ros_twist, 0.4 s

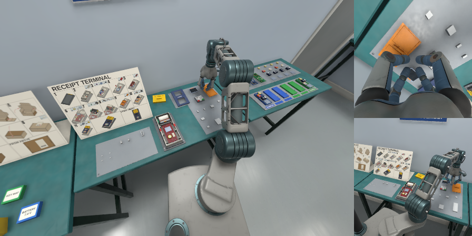R 686 -83 70, -1 0 -100, -38 93 1, 27, tips 0 -24 157, 22 0 157, 0 22 157, -22 0 157. Base. Camera 13 158 636, 59 -4 -81, -6 -100 0

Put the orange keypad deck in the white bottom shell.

twist: {linear: {x: 0.071, y: -0.097, z: -0.021}, angular: {x: 0.01, y: 0.00, z: 0.03}}
gripper: {position: 0.029}
thumb: {thumb_x: 0.000, thumb_y: 0.000, thumb_z: 0.000}
index: {index_x: 0.000, index_y: 0.000, index_z: 0.000}
middle: {middle_x: 0.000, middle_y: 0.000, middle_z: 0.000}
ring: {ring_x: 0.000, ring_y: 0.000, ring_z: 0.000}
cmd_vel: {linear: {x: 0.000, y: 0.000}, angular: {z: 0.000}}
